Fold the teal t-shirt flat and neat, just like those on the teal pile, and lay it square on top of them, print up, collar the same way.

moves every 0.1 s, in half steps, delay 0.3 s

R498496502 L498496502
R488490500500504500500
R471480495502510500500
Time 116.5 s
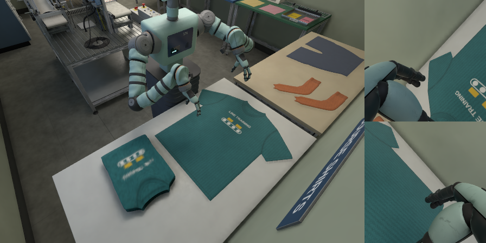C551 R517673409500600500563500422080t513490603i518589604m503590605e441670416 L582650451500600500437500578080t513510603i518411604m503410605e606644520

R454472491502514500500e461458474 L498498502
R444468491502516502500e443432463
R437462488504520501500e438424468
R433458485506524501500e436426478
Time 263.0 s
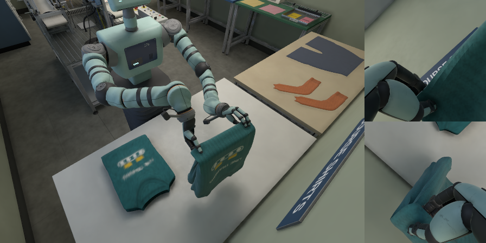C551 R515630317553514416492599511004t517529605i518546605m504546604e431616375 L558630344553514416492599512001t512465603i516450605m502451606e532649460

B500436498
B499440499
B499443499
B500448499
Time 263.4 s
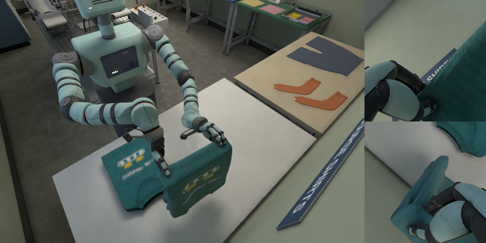C551 R490630298553514416492599511004t517529605i518546605m504546604e406616356 L533630325553514416492599512001t512465603i516450605m502451606e507649441

B500455499
B500461499
B500468499
B500475500
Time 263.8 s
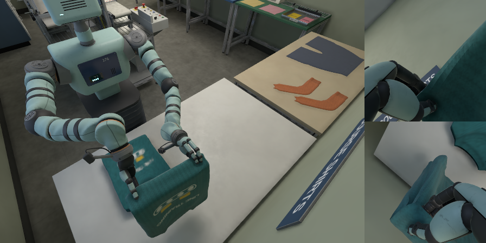C551 R470630283553513416493599511004t517529605i518546605m504546604e386616340 L513630309553514416493599512001t512465603i516450605m502451606e487649425

B500483500
B500491500
hold
hold
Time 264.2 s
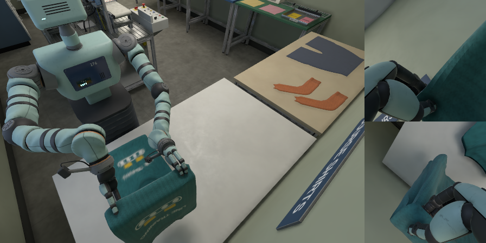C551 R459630274553514416493599511004t517529605i518546605m504546604e374616331 L502630301552514416493599512001t512465603i516450605m502451606e475649416

hold
hold
hold
hold
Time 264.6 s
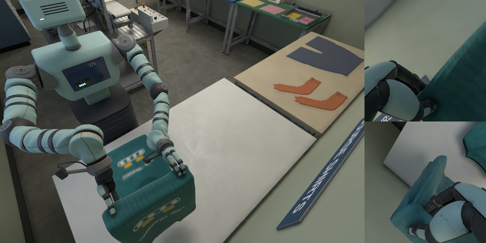C551 R459630274553513416492599511004t517529605i518546605m504546604e372616330 L502630301552514416492599512001t512465603i516450605m502451606e474649415

hold
hold
hold
hold
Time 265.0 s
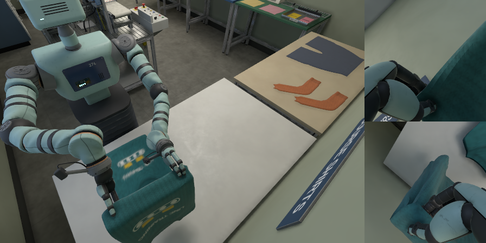C551 R458630274552514416493599511004t517529605i518546605m504546604e372616330 L501630300552514416492599512001t512465603i516450605m502451606e473649414

hold
hold
hold
hold
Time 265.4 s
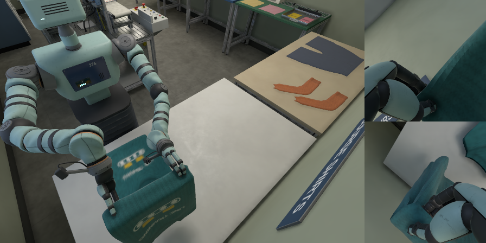C551 R459630274552514416492599511004t517529605i518546605m504546604e372616330 L502630301552514416492599512001t512465603i516450605m502451606e473649414

hold
hold
hold
hold
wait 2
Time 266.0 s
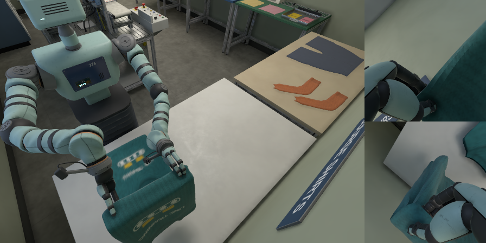C551 R459630274552514416492599511004t517529605i518546605m504546604e372616330 L502630300552514416492599512001t512465603i516450605m502451606e473649415

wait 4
R499510504500500500500 L499510506
R498524502502498502500 L499524506502498502500
R500532502502498502500 L497530507
R501534504504498501500 L497532507505498503500
R493534509507498505500 L494532513507498505500
R488532516509500507500 L489532520509500507500
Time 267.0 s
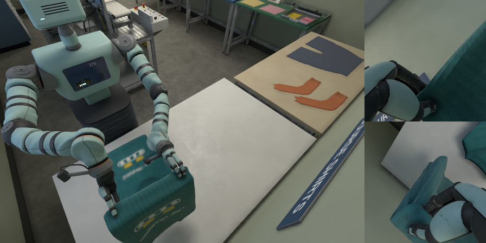C551 R459634274553515417491599512004t517529605i518546605m504546604e372617330 L502635301553516417491599513001t512465603i516450605m502451606e473650415

R488530522512500508500 L486530523512500508500
R486530525513500508500 L486528523513500508500
R484526525513500508500 L484524525513500508500
R482522525516500510500 L482522527514500510500
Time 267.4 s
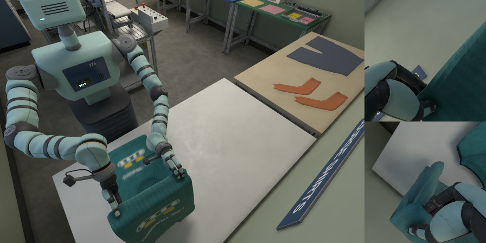C551 R458642276553522418488598518004t517529605i518546605m504546604e371621330 L500643303553523418487597519002t512465603i516450605m502451606e473655418

R480518528516500510500 L483518529514500510500
R482514527514500510500 L483514529513500508500
R482510525513500508500 L482510527513500508500
R484508525513500508500 L484508525513500508500
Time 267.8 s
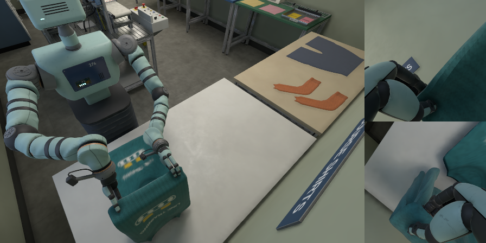C551 R454649281551535421481594529004t517529605i518546605m504546604e370623329 L497650308551536421480593530002t512465603i516450605m502451606e473662423

R486508523512500508500 L488508522511500506500e510502512
R489506520509500507500 L489506520509500507500
R492502512
Ri498480490
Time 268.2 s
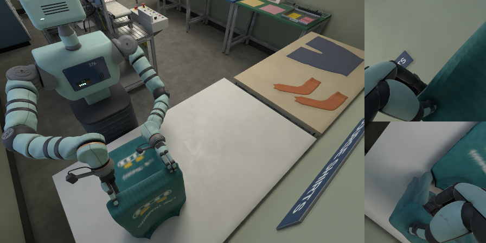C551 R451653286548546425475589538004t517530605i519547605m504547604e369623328 L493653314548547426475588539002t512465603i516450605m502451606e474666429

L498496502
hold
R499496504
Rt501533483m500491496
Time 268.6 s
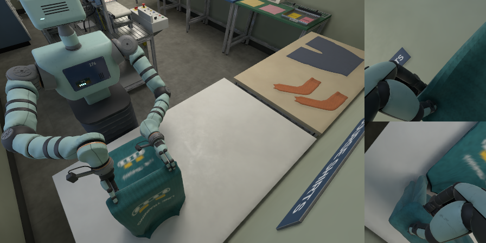C551 R449654288547549427473587541004t517530605i518547605m504547604e368623328 L492654316547550427473587542002t512465603i516450605m502451606e475667430

hold
R498496502
hold
hold
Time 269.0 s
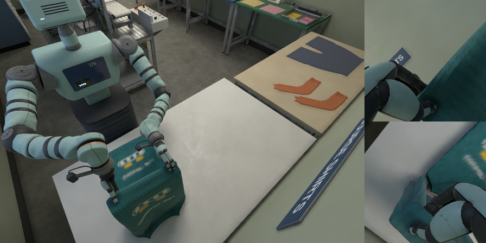C551 R449654288547549427473587541004t517530605i517547605m504547604e368623328 L492654316547550427473587542002t512465603i516450605m502451606e475667430

hold
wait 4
B498500500
B488501500
R497494505500500500500 B473502500
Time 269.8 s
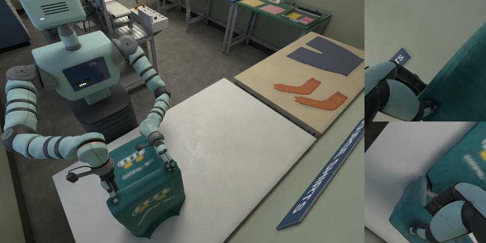C551 R449654288547549427473587541004t517530605i517547605m505547605e368623328 L492654316547550427473587542002t512465603i516450605m502451606e475667430

B461502500
B456502499
B460503499
B472502500
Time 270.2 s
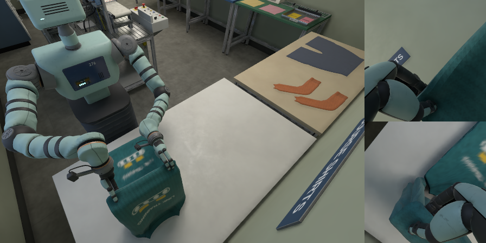C551 R448655290547550427472587541004t517530605i517547605m505547605e365623333 L491656317547551427472586543002t512465603i516450605m502451606e472667435

hold
hold
hold
hold
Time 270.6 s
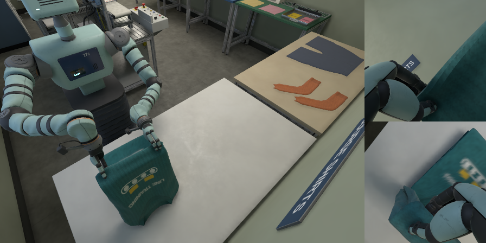C551 R435652308548548426473588540004t517530605i517547605m505547605e356623347 L478652336547549427473587541002t512465603i516450605m502451606e463667449

hold
hold
hold
hold
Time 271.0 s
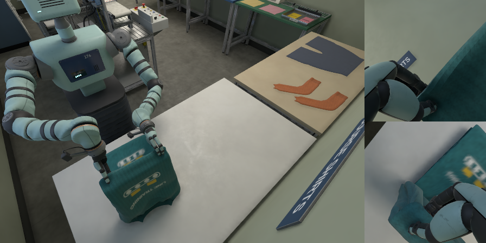C551 R438655305547550427472587542004t517530605i517547605m505547605e356623347 L481656332547551427472586543002t512465603i516450605m502451606e463667449

hold
hold
hold
R490500514502500502500 L490500516502500502500
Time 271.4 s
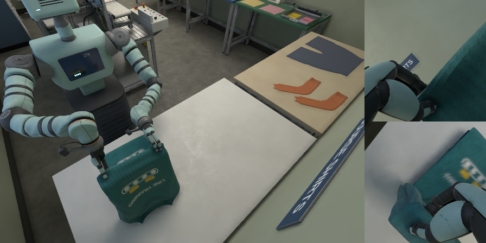C551 R436653308547549427473587541004t517530605i517547605m505547605e356623347 L478654335547550427473587542002t512465603i516450605m502451606e463667449

R486506523505500503500 L486506525505500503500
R484510527505500503500 L486510525505500503500
R484514527507500503500 L488514524507500503500
R484518527509500505500 L486516527507500505500
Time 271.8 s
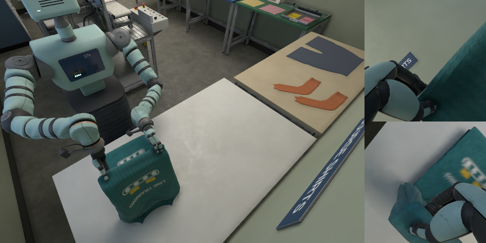C551 R436655307547550427472586542004t517530605i517547605m505547605e355624347 L479655335546551428472586543002t512465603i516450605m502451606e463667450

R483518529509500507500 L483518531509500507500
R479518532507500507500 L479518534509500505500
R475520535507500505500m499490495 L478520536507500505500e498516523
R476524538509500505500 L476522538507500505500e498516525
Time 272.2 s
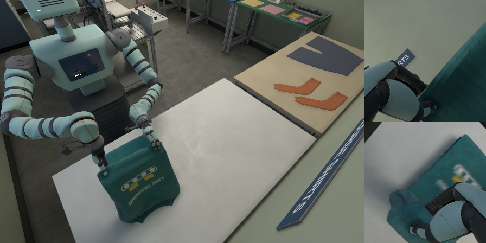C551 R433658312546554429470584545004t517530605i517547605m505547605e352625346 L476658340545555430470584546002t512465603i516450605m502451606e462671454

R474526539509500507500m500490495 L474524541509500505500e494520525
R472526539509500507500i500478490 L474528541509500507500e490522526
R472528541511500504500 L474530541509500507500e489522528
R474532541509500505500 L474532541509500505500e487522529
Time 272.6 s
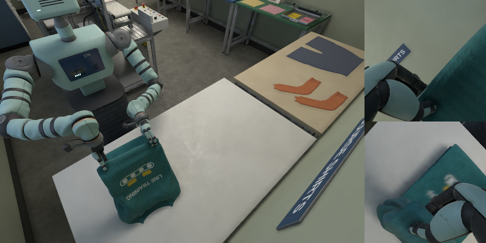C551 R428664321543561433466579551004t516531605i517548605m503547605e348627345 L471664348542562434467579552002t512465603i516450605m502451606e462675460

R474538541507500505500t501533483i500478489 L474536541507498503500e487522531
R474540541507500505500 L474540541505498503500
R472540539507502505500 L474540539505500505500
R472540539507502503500t501533482 L474540539507500503500
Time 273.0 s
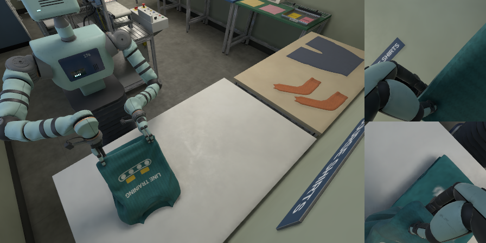C551 R422671329541567437463575555004t516531605i516548606m504547605e344630344 L465672357539568438464574557002t512465603i516450605m502451606e459680467

R474542539507500503500 L474542539507500503500
R476542537m500489494 L476542538
R477542534502500502500 L478542536502500502500e488512537
R475542535505500503500 L478542536502500502500e489510532
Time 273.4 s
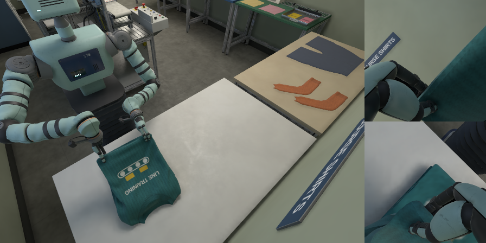C551 R416681338538571440461571559004t516531605i517548606m504547605e340635343 L459681366538571441461570560002t512465603i516450605m502451605e455685475

R477540534 L479540534502500502500
R479538532i499477489 L479538532502500502500
R481536530 L481536530
R482536527 L482536527
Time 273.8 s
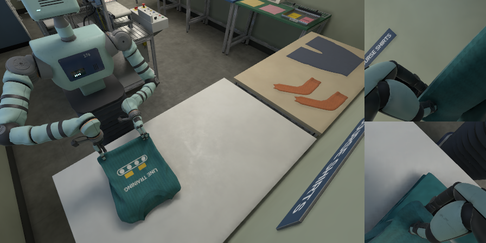C551 R411691345537573442460568561004t516531605i517548606m502546605e336641344 L454691373537573443460568561002t512465603i516450605m502451605e452689483

R484532525 L484534527
R484530523t501534482 L486530525
R484528523 L486528523e495502517
R487522520 L487524520
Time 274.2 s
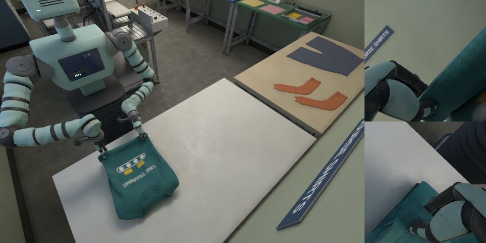C551 R407700352537573443460568561004t517531605i518548606m502546605e334646346 L449700380536574443460567562002t512466603i516451605m502451605e448691490

R489518518 L489518518
R492510512 L494510511
hold
hold
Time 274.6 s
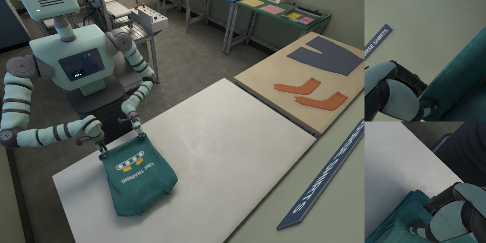C551 R404706356537573443460568561004t517531605i518548606m502546605e331651347 L447707384536574443460567562002t512466603i516451605m502451605e446692495

hold
hold
hold
R498498500 L498498500
hold
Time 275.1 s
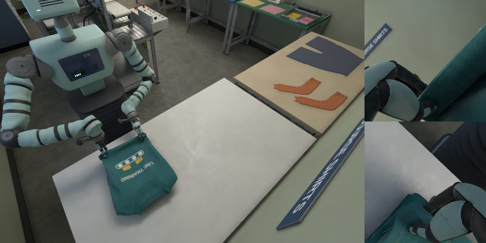C551 R403709357537573443460568561004t517531605i518548606m502546605e331652348 L446709386536574443460567562002t512466603i516451605m502451605e445692496

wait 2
R495500507 L497500507
R494502511 L496502511
R494502511 L496502513
R494502511 L494504513
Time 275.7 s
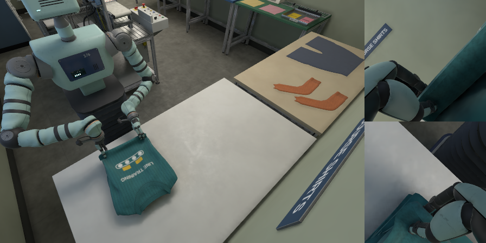C551 R403709357537573443460568561004t517531605i518548606m502546605e331652348 L446709385536574443460567562002t512466603i516451605m502451605e445692496

R494502511 L494504511
R495502509 L495502509
hold
hold
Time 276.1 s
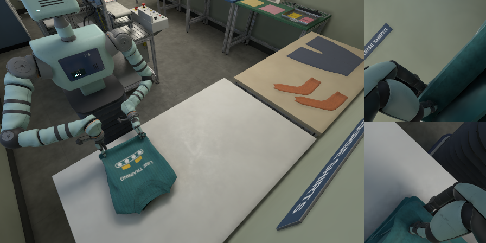C551 R402710359537573443460568561004t517531605i518548606m502546605e330653348 L445710387536574443460567562002t512466603i516451605m502451605e444693498

R498498502
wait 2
Rt499527488i498482492m502492496 Lt503479490i500517493m501509496
R500496502t497512496i499492497m502498499 L500496502t501493497i501508497m501504498
Rt496501499i498499499m502501500 Lt501502501i501502500m501501500
Rt496501499i496501499m501501500 Lt501503501i501501500
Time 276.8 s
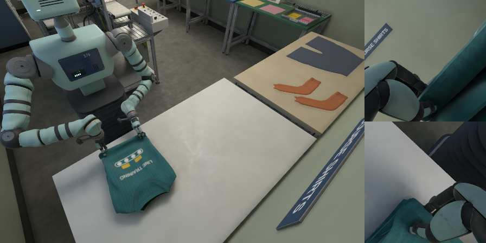C551 R401710360537573443460568561004t517531605i518548606m502546605e330653348 L444711388536574443460567562002t512466603i516451605m502451605e444693498

Rt496502499i498500499m501500499 Lt500502501i501502500
Rt497502499i499500499m501501499 Lt500503500i501499499m501499499
R500496500t497501498i499501499m501502499 L500496500t500503500
R500494498i499501499 L502494498m500498499
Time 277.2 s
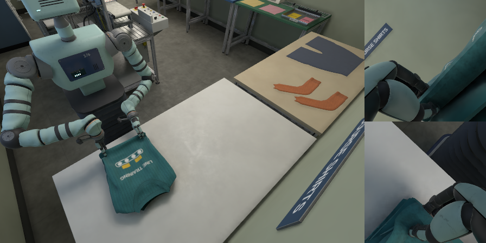C551 R401710360537573443460568561009t514528605i518549606m503549606e330653348 L444710388536574443460567562007t513470605i518450606m503451606e444693498

R502492498t499498498i499503499m500503499 L502492498t500504499i499496500m500496499
R502492498i500504499m499503499 L502492498m500497500
R502494498t500495499i500506499m499506499 L502494498t500504500i499495501m500495501
R502494498t500494500i501505500m499505500 L502494498
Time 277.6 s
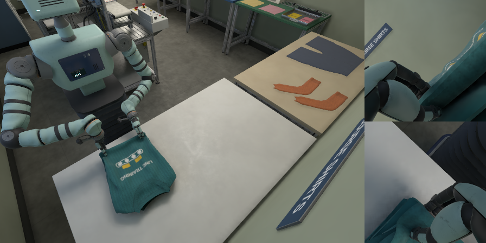C551 R401710360537573443460568561011t512527605i517551605m504552605e330653348 L444710388536574443460567562011t513473605i518450605m504450605e444693498

R502494498t501494501i501504501 L502494498t500504500i500495500m500495500
R502494498t501494501i501504501m500504501 L502494500t500502500i500498500m500497500
R502492498 L502492500t500504500i500495500m500495500
Rt501496501i500504501m500504501 L502492498t500502500i500498500m500498500
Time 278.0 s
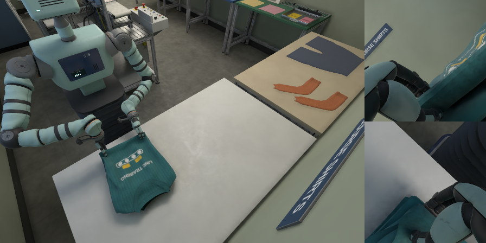C551 R402709359537573443460568561022t511523603i517557604m503557604e331652348 L445709387536574443460567562020t513477604i517445606m504445605e444693497

R502494500t501497500i500504500m500504500 L502494498t500505500i500494500m500495500
R502492498 L500494498t500502500i500498500m500499500
R502492498t500496500i500504500m500504500 L500492498t500506500i500494500m500494500
R502494498t500498500i500502500m500502500 L502492498t500502500i500499500m500498500
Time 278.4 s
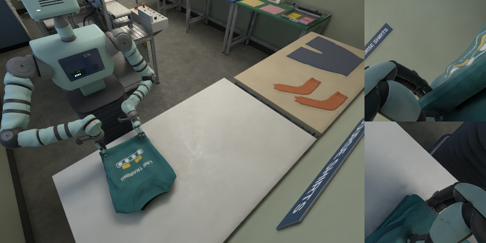C551 R402708358536573443460568561030t512518604i518561605m503561605e331651348 L446708386536574443460567562027t513480604i517441606m504441605e445692497

R502494498t500495500i500505500m500505500 L502494498t500507500i500494500m500493500
R502492498t500498500i500502500m500502500 L502494498t500502500i500499500m500499500
Rt500494500i500505500m500505500e500504502 L502494498t500507500i500493500m500494500
R500494498t500498500i500502500m500501500 L502492498t500502500i500498500m500499500
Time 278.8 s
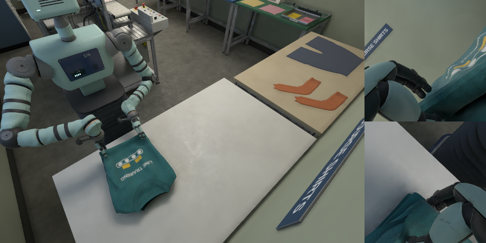C551 R403707358536573443460568561038t513514604i518565605m503565605e331651347 L446708386536574443460567562036t512485604i517436606m504436605e445692496

R502492498t500493500i500506500m500506500 L502492498t500507500i500493500m500493500
R502492498
L500496500
L498496502
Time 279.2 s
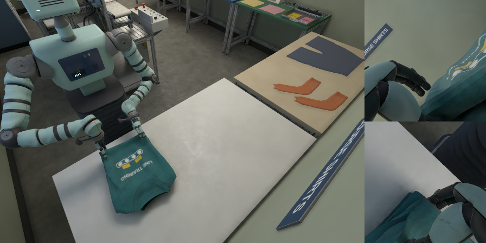C551 R403707357536574443460568561048t512509604i518570605m503570605e331651347 L447707385536574443460567562047t512491605i518431606m504431605e445692495

R495498509 L495496509
R490498516 L490498514e501498508
R487496520 L487498520
R486496523 L486496525
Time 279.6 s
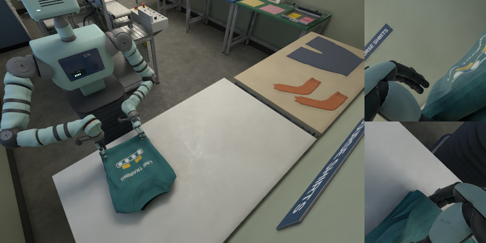C551 R404706356536574443460568561056t512505604i518574605m503574605e332650347 L447706384536574443460567562056t512495605i518426606m504426605e445692495

R484498525 L484496525
R482496527 L484496525
R482494527 L484494527
R484492527 L484492527
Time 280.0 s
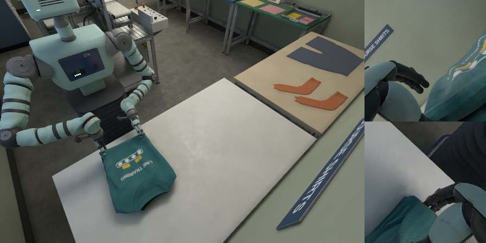C551 R402706359537573443460568561057t512504604i518574605m503574605e330651347 L445706388536574443460567562056t512495605i518426606m504426605e445692498

R491494518 L488494516
hold
hold
hold
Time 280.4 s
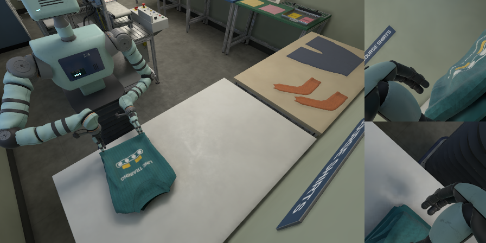C551 R398705365537573443460568561057t512504604i518574605m503574605e329650347 L441705393536574443460567562056t512495605i518426606m504426605e442692503

R498488500502502500500t500499500i500501500m500501500 L500488502502502502500t500501500i500499500m500499500
R498478502502504498500t500498500i500502500m500502500 L500480502504504501500t500502500i500498500m500498500e517494495
R498472502499504496500 L500476502504506501500
R500470502501504496500t500498500i500502500m500502500 L501472504505506503500t500502500i500498500m500498500
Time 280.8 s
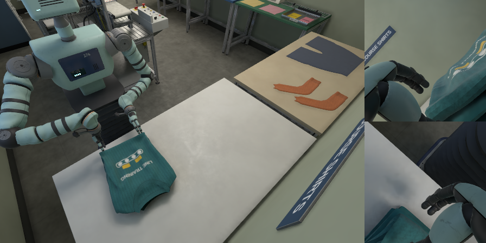C551 R397705366536573443460568561057t512504604i518574605m503574605e329650347 L441705394536574443460567562056t512495605i518426606m504426605e442693504

R500468502501506496500 L503470504505506505500
R500466500501506496500t500498500i500502500m500502500 L505468503507508503500t500502500i500498500m500498500
R502462500501506496500 L505466503507508503500
R502460500501508494500t500498500i500502500e499484494 L505464505507508505500t500502500i500498500m500498500
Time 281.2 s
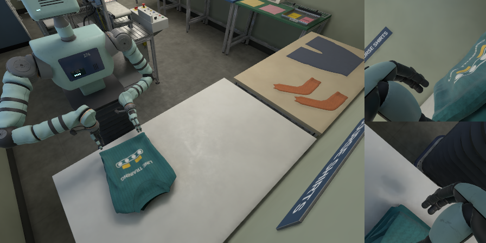C551 R397700366537573443463568563060t512503604i518576605m503576605e329647346 L441701395532577445461564566060t512497605i518424606m504424605e445691503

R502458500501508494500e497484494 L509460505507510505500
R504456497501508494500t500498500i500502500m500502500 L509458505507510505500t501502500i500498500m500498500
R506452497501508494500 L512458508509510505500e539478491
R504452497501508494500t500498500 L514458510509510505500t500502500i500498500m500498500e543474491
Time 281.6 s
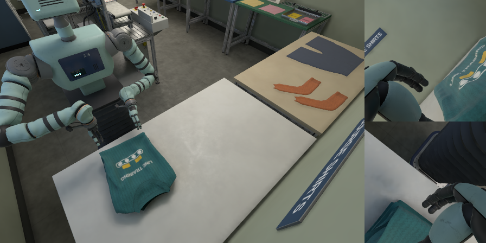C551 R398693366536572442468569565064t512501604i518577605m503578605e328643344 L442695395527580447463560571063t512499605i518423606m504423605e450689502

R506450497503510493500i500501500 L516458510509510505500e543472491
R508450497503510491500i500502500m501502500 L516456510509512507500t500502500i500498500m500498500
R507448495501510492500 L518454511509512507500t500501500
R505446495501510494500t500499500m500502500 L518456511509512505500t500501500m500498500
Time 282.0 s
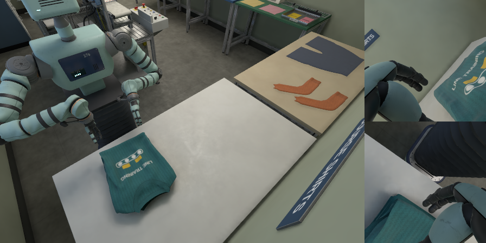C551 R399684365536571440476569568067t512499604i518579605m503579605e328636342 L444686396520584450467554577067t513501605i518421606m504421605e458685500

R507446495503510493500 L520456513509512505500t500501500
R509446494503510491500t500498500i500501500m500502500 L523456514509512507500t500502500i500499500m500498500
R509446494501510492500 L523458514509512507500m500499500
R509446494501510492500t501498500i500502500m500502500 L523458514511512506500i500498500m500498500
